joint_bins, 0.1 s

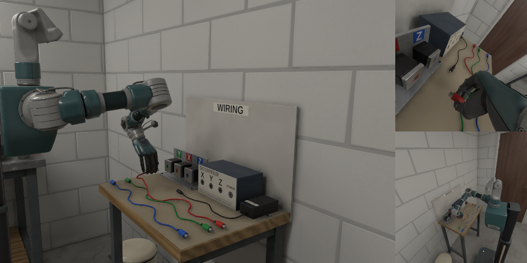R joints 99 14 -117 98 -93 102 1, 492 -57 77, 14 -2 -99, -11 -99 0, 11, tips 16 33 124, 21 60 126, 4 59 126, -13 55 122, -28 55 110. Torso joints 718. Base. Camera -240 -1167 459, 66 74 -16, 75 -66 1

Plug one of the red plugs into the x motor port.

127 128 128 124 127 127 124 0 128 128 128 128 128 128 128 128 128 128 128 128 128 128 128 128 128 128 128
